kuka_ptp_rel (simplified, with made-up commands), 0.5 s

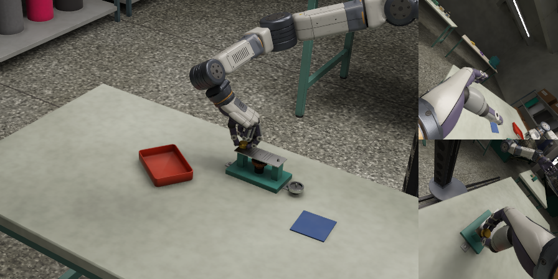R joints 15 72 -10 63 107 -101 -110, 389 -586 89, 0 0 -100, 0 100 0, 19, tips 15 30 124, 23 64 126, 6 64 125, -10 42 57, -22 42 52. L joints 31 17 -9 89 92 -53 30, 634 83 284, -8 -100 0, -99 8 -7, 96, tips 15 12 123, 21 -106 124, 4 -106 125, -13 -107 122, -28 -104 102. Torso joints 723. Base. Camera 1983 -362 1082, -84 -17 -52, -22 97 4

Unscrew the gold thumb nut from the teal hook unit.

R: PTP_REL {A1 -0.14, A2 -0.70, A3 1.65, A4 0.07, A5 -1.53, A6 -1.38, A7 -0.08}
R: GRIP(28.5)
R: SET_thumb({thumb_x -0.1, thumb_y -12.0, thumb_z 1.6})
R: SET_index({index_x 1.1, index_y 10.6, index_z 1.5})
R: SET_middle({middle_x 0.0, middle_y 7.4, middle_z 0.9})
R: SET_little({little_x -1.1, little_y 1.1, little_z -0.6})
L: PTP_REL {A1 0.00, A2 0.09, A3 -0.02, A4 0.34, A5 -0.13, A6 0.04, A7 0.34}
SET_torso({t1 -1.1})
